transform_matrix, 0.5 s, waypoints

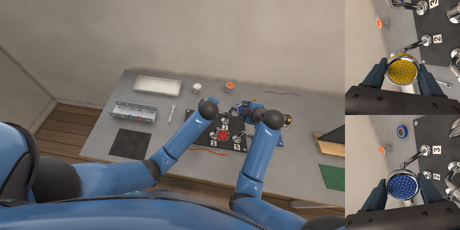R 588 -256 262, 69 12 -71, -72 4 -69, 64. L 589 -85 261, 70 -12 -71, -62 40 -68, 64. Base. Camera 100 13 868, 54 10 -84, 19 -98 0
right matrix: 0.057 -0.718 0.693 0.588 -0.991 0.041 0.124 -0.256 -0.117 -0.694 -0.710 0.262; gripper: 0.064
left matrix: -0.365 -0.617 0.697 0.589 -0.908 0.403 -0.119 -0.085 -0.208 -0.676 -0.707 0.261; gripper: 0.064
base: 0.000 0.000 0.000

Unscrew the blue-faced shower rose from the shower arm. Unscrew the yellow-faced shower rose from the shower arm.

right matrix: 0.658 -0.281 0.698 0.585 -0.497 -0.859 0.122 -0.256 0.566 -0.427 -0.705 0.266; gripper: 0.054
left matrix: 0.374 -0.615 0.694 0.584 -0.782 -0.612 -0.121 -0.085 0.498 -0.497 -0.710 0.264; gripper: 0.054
